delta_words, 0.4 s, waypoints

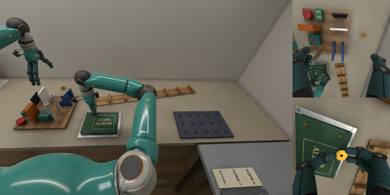R -264 597 498, 1 100 1, -43 -1 90, 19, tips 0 -19 129, 12 16 130, -12 17 131. L -529 432 608, 0 100 0, -6 0 100, 126, tips 0 83 140, 12 -82 142, -12 -82 142. Base. Camera 651, 4 68 73, 100 -6 0

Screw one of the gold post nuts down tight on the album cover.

R left 3 down 1 near 1 tipaway 0 close 15t500504498i500496499m500494498 L right 0 close 1t500500500i500500500m500500500 B500500500
